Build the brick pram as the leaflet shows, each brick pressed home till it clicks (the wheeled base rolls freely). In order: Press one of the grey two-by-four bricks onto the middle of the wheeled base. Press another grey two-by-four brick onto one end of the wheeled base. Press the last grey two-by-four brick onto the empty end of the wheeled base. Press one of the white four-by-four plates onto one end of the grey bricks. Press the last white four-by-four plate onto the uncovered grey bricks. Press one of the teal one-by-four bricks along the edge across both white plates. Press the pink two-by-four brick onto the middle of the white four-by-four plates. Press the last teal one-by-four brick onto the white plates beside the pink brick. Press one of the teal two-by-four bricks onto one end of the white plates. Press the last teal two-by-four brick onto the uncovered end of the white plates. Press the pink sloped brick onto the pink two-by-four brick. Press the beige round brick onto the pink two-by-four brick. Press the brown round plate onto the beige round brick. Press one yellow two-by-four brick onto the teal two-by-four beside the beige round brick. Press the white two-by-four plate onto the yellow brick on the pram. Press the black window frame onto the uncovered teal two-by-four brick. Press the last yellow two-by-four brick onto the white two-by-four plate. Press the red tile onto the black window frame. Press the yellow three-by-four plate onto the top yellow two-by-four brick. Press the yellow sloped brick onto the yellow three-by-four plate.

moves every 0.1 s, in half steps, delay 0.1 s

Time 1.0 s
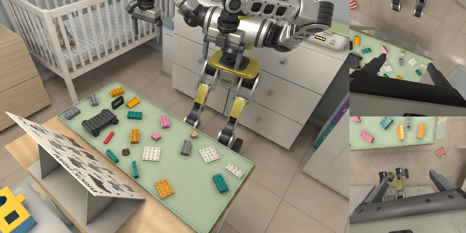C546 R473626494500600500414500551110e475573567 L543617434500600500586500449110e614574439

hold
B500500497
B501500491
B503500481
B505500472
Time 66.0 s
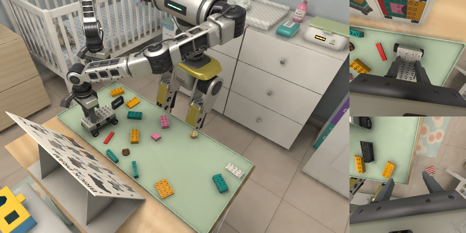C546 R416670487499600500404499527076e401596554 L418679421499600499428500570038e488606421

L506552504
L506548506
L506534504
L506518504
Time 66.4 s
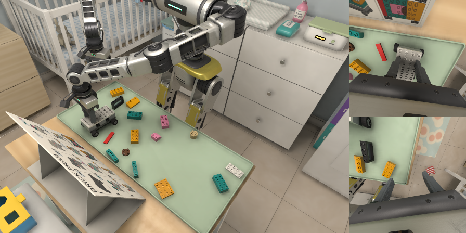C546 R416671487499600500404499527076e401596554 L418679421500600499428500570038e488606422

L506504504
L504492502
L500486500
L500486500
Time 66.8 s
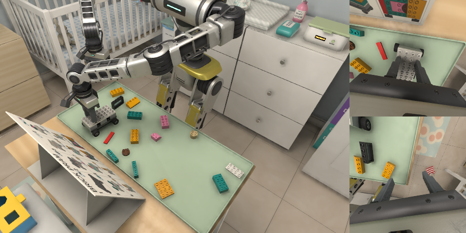C546 R416671487500600500404500527076e401596555 L419678422500600500428500570038e489606420

L500492500
L500496500
hold
hold
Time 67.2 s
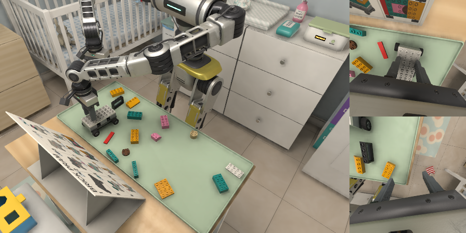C546 R416671487500600500404500527076e401596555 L419677422500600500428500570038e489605419

L502500498500498500488
L512490486500490500500
L526482470500480500500
L545490451500472500500
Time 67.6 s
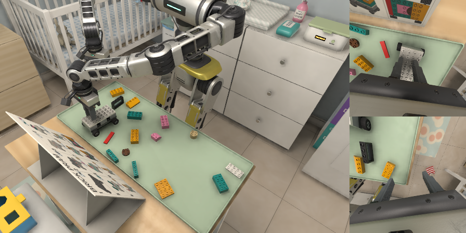C546 R416671487500600500404500527076e401596555 L421675420500600500424500566026e490604417

L557502439500468500500
L561506433500466500500
L563506433500464500500
L563508433502464500500e557494449
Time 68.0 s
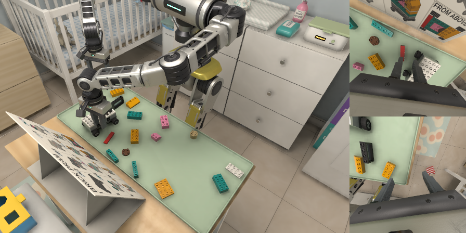C546 R416671487500600500404500527076e401596555 L434675406500600500411500545026e502602402

L563508433502466500500e557494455
L561506433500466500500e561494459
L561506433500464498500
L561506433500464498500
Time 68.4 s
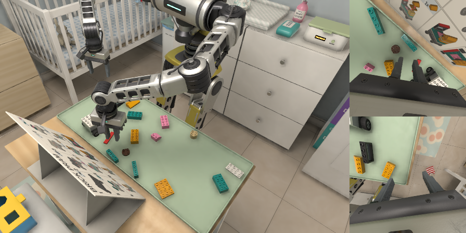C546 R416671487500600500404500527076e401596555 L448677392500600500402500519026e516601392

L563506433500466500500
L563508433500466500500
L559510435500466500500
L547526449500468500500
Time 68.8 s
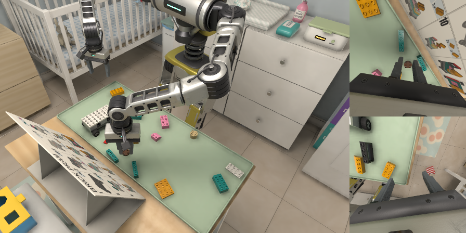C546 R416671487500600500404500527076e401596555 L462678377500600500400500491026e529601386

L533540464500474500500
L516538482500484498500
L504524494
hold
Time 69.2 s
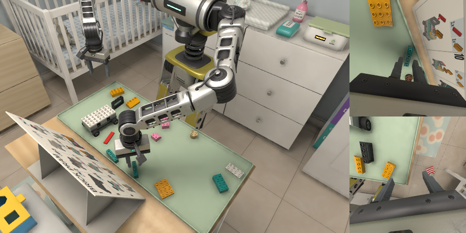C546 R416671487500600500404500527076e401596555 L469685371500600500403500475026e534604385

L498502502
hold
hold
L500520498500500500497
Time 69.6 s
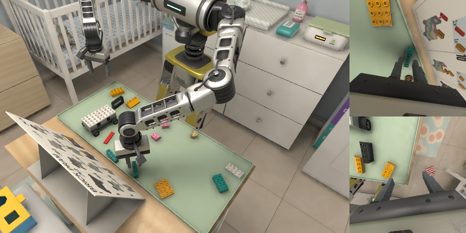C546 R416671487500600500404500527076e401596555 L468686371500600500403500475026e534604386

L500538498
L500536498
L498522498
hold
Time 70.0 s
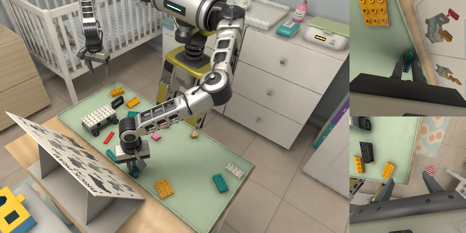C546 R416671487500600500404500527076e401596555 L468692370500600500403500475023e532608387

L500502500
hold
hold
L500500500500500500477
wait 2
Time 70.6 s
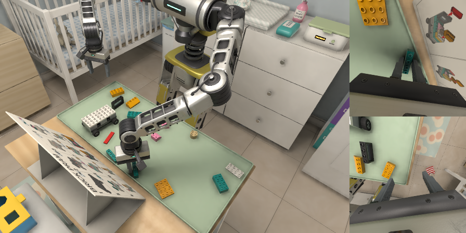C546 R416671487500600500404500527076e401596555 L468693370500600500403500475019e532608387

hold
L500486500500502500500
L498462502500506500500
L490448514500514500500
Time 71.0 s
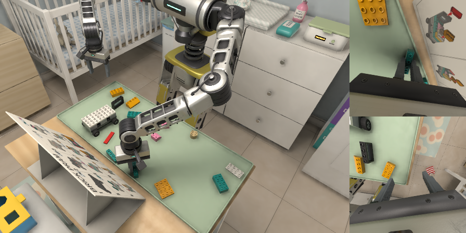C546 R416671487500600500404500527076e401596555 L468692370500600500403500476015e532608387

L477450536500524500500
L465460553500532500500
L455472563500534500500
L453482567500534500500
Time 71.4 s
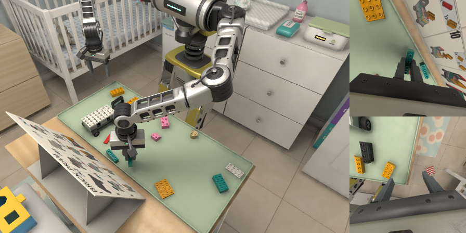C546 R416671487500600500404500527076e401596555 L463681377500600500400500493015e531603386

L453482567500534500500e458486515
L453482567500532500500
L453484567500532500500
L453484567502534500500
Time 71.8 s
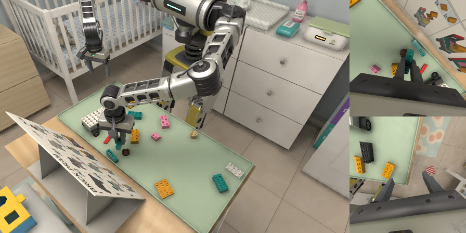C546 R416671487500600500404500527076e401596555 L452677392500600500402500519015e521600389

L453482567502534500500
L453482567500534500500
L453482569500534502500
L455482569500532502500
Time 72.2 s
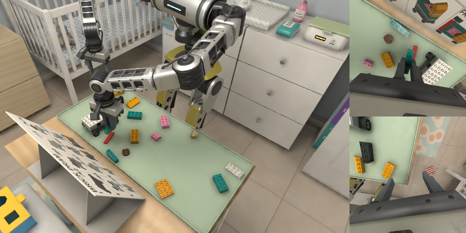C546 R416671487500600500404500527076e401596555 L441673407500600500410500544015e510600395

L455482567500532500500
L459492557500530500500
L471508540500524500500
L486518522500514500500
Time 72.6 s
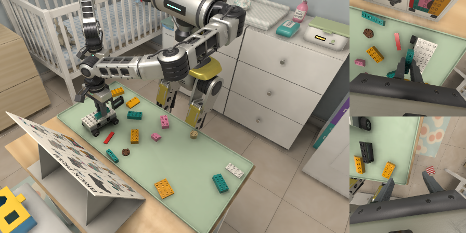C546 R416671487500600500404500527076e401596555 L431670421500600500424500564015e499599404

L494518508
L498516500
L500514500
L500512500
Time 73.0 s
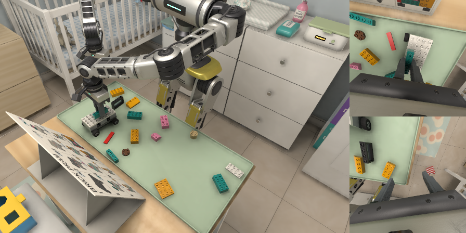C546 R416671487500600500404500527076e401596555 L429674424500600500428500569015e497601407

hold
L502504500500502500500
hold
L500500498500500500500
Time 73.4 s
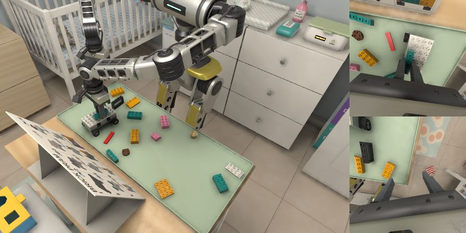C546 R416671487500600500404500527076e401596555 L429676424500600500428500570015e497602407

hold
L500500500
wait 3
L500502500
L500506500
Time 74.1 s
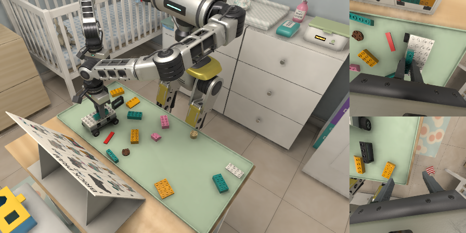C546 R416671487500600500404500527076e401596555 L429676424500600500428500570015e497602407

L500508500
L502506500
L500506500
L500508500
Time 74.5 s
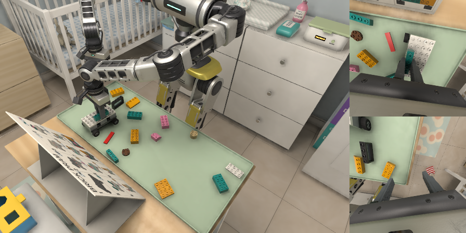C546 R416671487500600500404500527076e401596555 L429677424500600500428500570015e497603407

L500510502
L500514500
L500518500
L500522502500500500500
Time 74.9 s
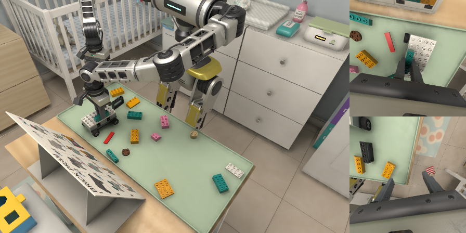C546 R416671487500600500404500527076e401596555 L429678424500600500428500570015e497604408

L502522502
L502524502
hold
hold
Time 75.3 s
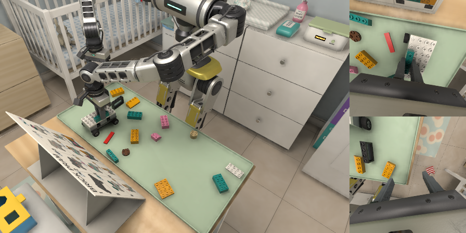C546 R416671487499600500404499527076e401596554 L429679424500600500428500570015e497604408

L502516502
L502510502
L500506502
L500502502
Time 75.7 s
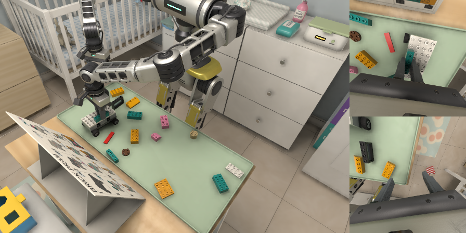C546 R416671487500600500404500527076e401596554 L429679424500600500428500570015e497604408

hold
hold
L500502500500500500510
L500502500500500500509
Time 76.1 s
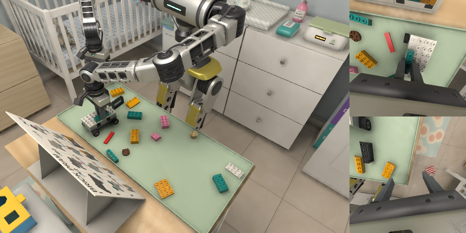C546 R416671487500600500404500527076e401596555 L429679424500600500428500570015e497604408

hold
L500482500
L500458502
L518448502500508500500
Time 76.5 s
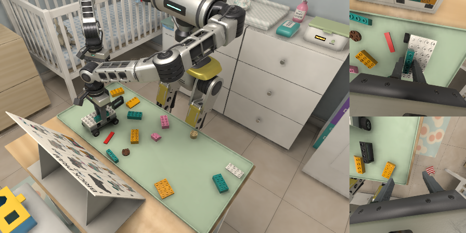C546 R416671487500600500404500527076e401596555 L429678424500600500428500570024e497603407

L550454505500518500500
L574474505500522500500
L588500507500522498500
L594516509500524498500
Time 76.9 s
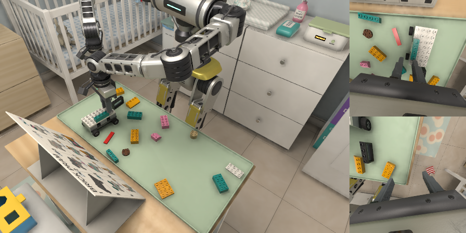C546 R416671487500600500404500527076e401596555 L439668425499600499436500577024e505597399

L596520509502524500500
L598520509502524500500
L598520509500524498500
L596518511500524498500e554494475
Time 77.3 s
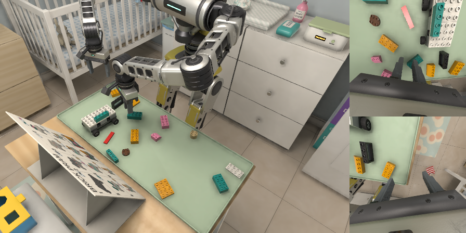C546 R416671487500600500404500527076e401596555 L460672428499600500451500587024e519598390

L596518511500524498500
L594518509500524498500
L594520509500524500500
L580530507500520500500
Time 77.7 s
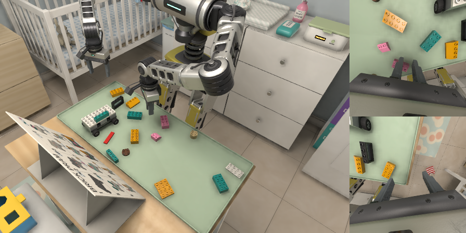C546 R416671487500600500404500527076e401595555 L481676431500600500469500595024e532597385

L554544505500518498500
L528542502500514498500
L510530500
L502516500
